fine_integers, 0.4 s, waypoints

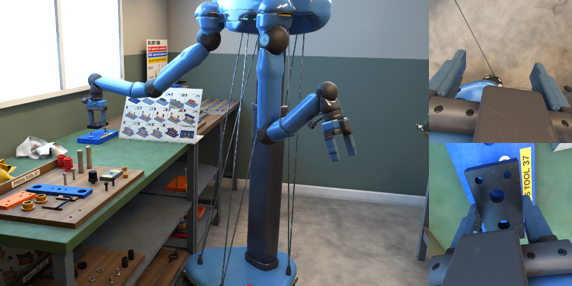R 458 -673 934, 0 0 -100, -65 76 0, 58. L 50 552 999, -4 40 -92, 100 9 0, 94. Base. Camera 1214 1389 1376, -57 -78 -24, -81 59 2
45789,-67341,93444,-10914,29439,72,5772,4991,55240,99864,-19021,-20711,-3907,9400,0,0,0

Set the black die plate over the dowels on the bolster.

45788,-67220,93381,-10923,29445,15,4775,4970,55393,99773,-19025,-20719,-3900,9400,6,7,-1
